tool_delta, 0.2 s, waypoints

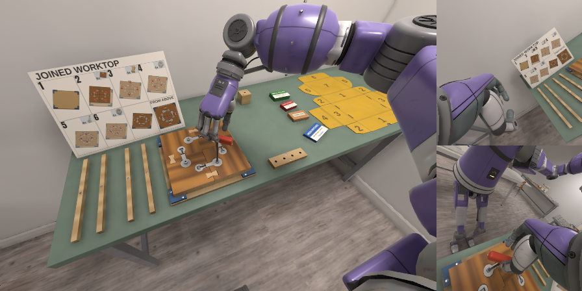R 4 316 321, -1 100 0, -56 -1 -83, 33, tips 15 23 125, 21 71 125, 4 71 125, -12 72 121. L -495 97 77, 0 100 0, 38 0 -93, 12, tips 18 -28 106, 18 -66 108, 6 -43 74, -10 -40 65. Base. Head -22 49. Camera 505, 0 76 65, 100 0 0

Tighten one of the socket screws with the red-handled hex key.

R500498510500501480499t500501500i500501500r500499500 L500500500500500500501t500500501i500501500m500500499r500500499 B500500500 E501500
